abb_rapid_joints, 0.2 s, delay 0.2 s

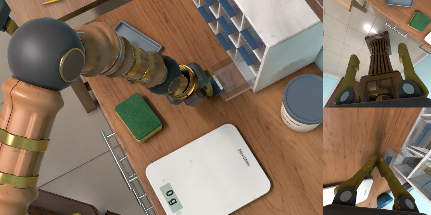R joints 122 2 -19 101 16 0 -70, 516 -421 36, 31 -32 -90, 63 -63 45, 0. L joints 116 2 81 82 116 86 -102, 425 -64 254, 0 0 -100, 0 -100 0, 100. Torso joints 371. Camera 125 -504 999, 32 16 -93, 29 -95 -6
T_ROB_R: MoveAbsJ [121.9,1.8,-19.0,100.6,16.0,0.2,-69.6], vmax, fine, tool0;
T_ROB_R: g_MoveTo 0.0;
T_ROB_L: MoveAbsJ [115.7,2.0,81.4,82.3,115.6,86.4,-102.4], vmax, fine, tool0;
T_ROB_L: g_MoveTo 100.0;
Set_torso [370.9];

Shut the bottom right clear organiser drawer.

T_ROB_R: MoveAbsJ [116.6,6.9,-21.4,84.7,14.1,-9.2,-70.9], vmax, fine, tool0;
